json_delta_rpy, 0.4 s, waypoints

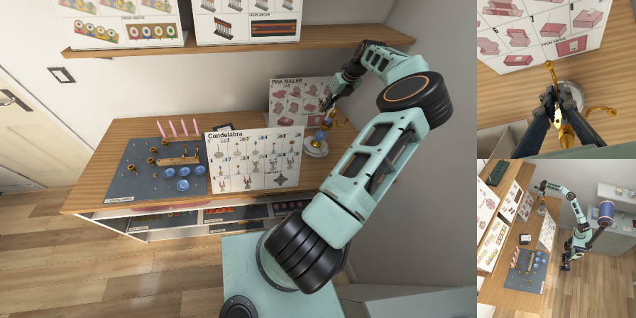R 629 -388 232, 26 -1 -97, -1 -100 1, 7. Base. Head -7 53. Camera -5 126 715, 60 -7 -80, -12 -99 0

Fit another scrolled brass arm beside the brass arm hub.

{"arm": {"position": {"x": -24.1, "y": 0.8, "z": -10.0}, "rotation": {"roll": 0.1, "pitch": -1.0, "yaw": 0.8}, "grip": 0.00}, "base": {"forward": 0.0, "left": -0.5, "turn_left": 0.0}}
